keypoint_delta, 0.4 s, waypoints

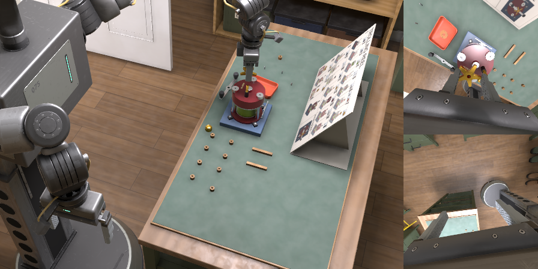R -232 960 570, 0 100 0, -96 0 27, 110. L 173 1200 1311, 0 100 0, -5 0 -100, 47. Base. Camera 1418, 1 76 65, 100 -2 0

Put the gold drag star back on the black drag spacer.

R500500500501500502500501499 L496506457504499507497500491 B500500500
